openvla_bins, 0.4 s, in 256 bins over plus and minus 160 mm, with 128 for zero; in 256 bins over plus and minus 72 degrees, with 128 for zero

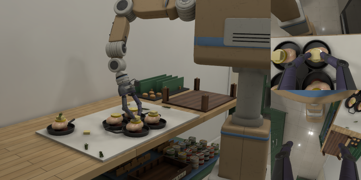R 565 -362 1507, 0 97 24, -90 -10 42, 126, tips 0 -74 146, 0 74 147. L 1 109 1430, 34 94 -8, -65 18 -74, 24, tips 0 20 146, 0 -20 146. Base. Camera 544, 0 -97 -24

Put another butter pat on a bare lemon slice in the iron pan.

128 128 128 128 128 128 255 128 128 128 128 128 128 128 133 130 128 128 128 18 128 128 128 128 128 128 128 128 128
